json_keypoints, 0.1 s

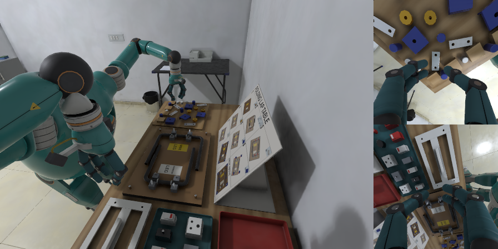R 405 -345 238, 0 0 -100, -97 25 0, 26, tips 0 -22 145, 12 21 147, -12 20 147. L 374 411 83, 0 -1 -100, -68 -73 0, 31, tips 0 25 145, 12 -23 146, -12 -23 146. Base. Camera 647 -591 563, -18 82 -55, 98 19 -4
{"right": {"points": [404.8, -346.0, 358.2, 427.2, -351.2, 238.3, 383.0, -339.8, 238.2], "thumb": [0.0, -22.1, 145.0], "index": [11.5, 21.0, 146.6], "middle": [-11.5, 20.5, 146.6]}, "left": {"points": [374.0, 411.7, 202.9, 356.9, 392.5, 82.9, 391.4, 429.6, 82.8], "thumb": [0.0, 24.7, 145.1], "index": [11.5, -23.4, 146.4], "middle": [-11.5, -22.8, 146.3]}, "base": [0.0, 0.0, 0.000]}

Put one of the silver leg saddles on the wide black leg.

{"right": {"points": [405.0, -345.9, 358.1, 427.4, -351.2, 238.2, 383.2, -339.8, 238.1], "thumb": [0.0, -22.2, 145.0], "index": [11.5, 20.6, 146.7], "middle": [-11.5, 20.8, 146.7]}, "left": {"points": [374.7, 415.4, 187.5, 357.7, 396.6, 67.5, 392.0, 433.9, 67.5], "thumb": [0.0, 24.3, 145.1], "index": [11.5, -23.1, 146.4], "middle": [-11.5, -23.1, 146.4]}, "base": [0.1, 0.2, 0.000]}
